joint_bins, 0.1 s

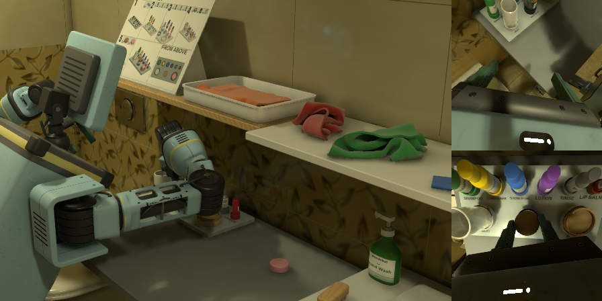R joints 125 15 -76 95 74 -96 62, 565 -9 83, 31 7 -95, 25 -97 1, 48. L joints 94 83 -14 140 119 -82 8, 354 256 206, 35 -51 -79, -82 -58 0, 110. Torso joints 265. Base. Camera -514 -1551 832, 60 74 -31, 78 -63 0

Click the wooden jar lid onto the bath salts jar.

128 128 128 128 128 128 128 87 128 128 128 128 128 128 128 255 128 128 128 128
